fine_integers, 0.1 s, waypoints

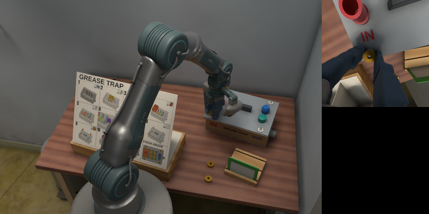R 340 -433 139, 0 0 -100, -94 -34 0, 28. Base. Camera -573 -78 1197, 69 -10 -72, -20 -98 -6
33998,-43311,13947,-25747,17970,-69,2777,0,0,0

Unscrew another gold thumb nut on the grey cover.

33652,-43114,13967,-23644,20661,-145,3482,86,-37,1
